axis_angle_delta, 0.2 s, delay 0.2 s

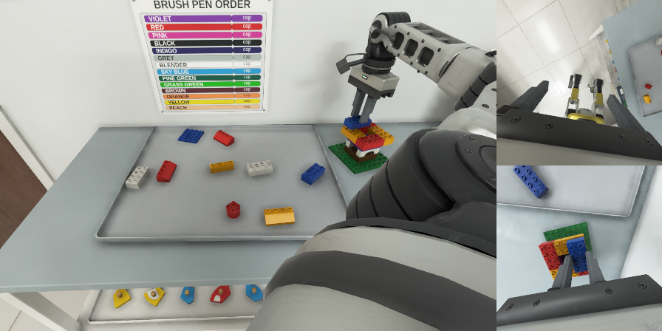R 201 -719 121, 0 0 -100, 83 -56 0, 25. L 375 153 388, 0 0 -100, 0 -100 0, 110. Base. Head -53 41. Camera 91 -68 445, 46 -61 -65, -80 -60 0

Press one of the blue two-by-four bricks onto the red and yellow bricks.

right position: 0.1 0.1 -0.6; rotation: 0.39 -0.89 0.25 0.1; gripper: 2.3
left position: 0.0 0.0 0.0
base: 0.0 0.0 0.0
head: 0.1 0.0
